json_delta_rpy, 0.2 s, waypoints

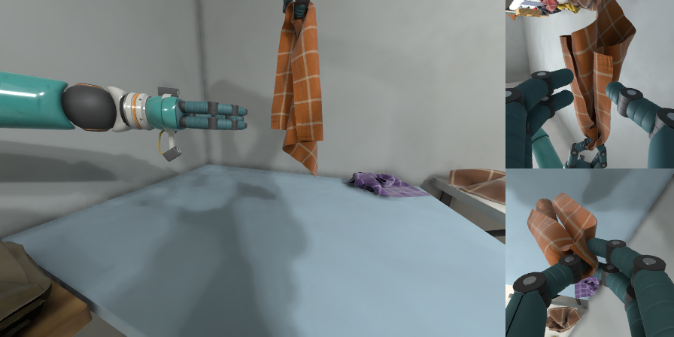R 560 -123 388, 30 0 -95, 95 12 30, 0, tips 0 -5 146, 12 5 147, -12 2 147. L 527 -7 195, 8 -99 -6, 100 8 0, 31, tips 0 24 145, 12 -23 147, -12 -23 146. Base. Head -5 15. Camera 195 -8 187, 96 -8 -26, -9 -100 0

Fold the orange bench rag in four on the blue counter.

{"right": {"position": {"x": 0.1, "y": -0.1, "z": 0.0}, "rotation": {"roll": -1.8, "pitch": -0.1, "yaw": 5.0}, "thumb": {"thumb_x": 0.0, "thumb_y": 29.5, "thumb_z": -19.4}, "index": {"index_x": 0.0, "index_y": -24.2, "index_z": -13.3}, "middle": {"middle_x": 0.0, "middle_y": -22.6, "middle_z": -13.7}}, "left": {"position": {"x": 2.6, "y": -7.8, "z": -0.1}, "rotation": {"roll": 0.0, "pitch": 0.0, "yaw": -1.7}, "thumb": {"thumb_x": 0.0, "thumb_y": 0.1, "thumb_z": 0.0}, "index": {"index_x": 0.0, "index_y": -0.1, "index_z": -0.1}, "middle": {"middle_x": 0.0, "middle_y": -0.1, "middle_z": -0.1}}}
